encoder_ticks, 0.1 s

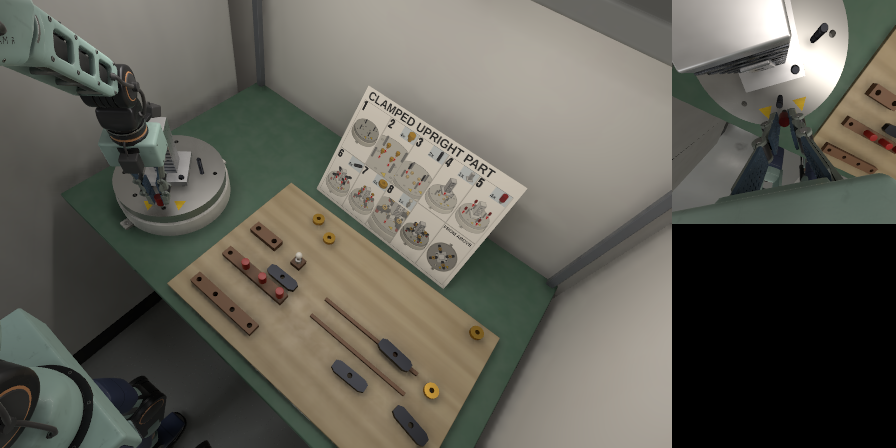R joints -26 30 13 112 -10 39 0, 395 267 121, 0 0 -100, 71 -71 1, 17. Torso joints 441. Base. Camera 203 -291 821, 48 27 -83, 64 -76 12
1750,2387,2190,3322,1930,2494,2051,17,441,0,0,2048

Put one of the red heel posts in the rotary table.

1750,2390,2190,3322,1929,2491,2052,0,441,0,0,2048
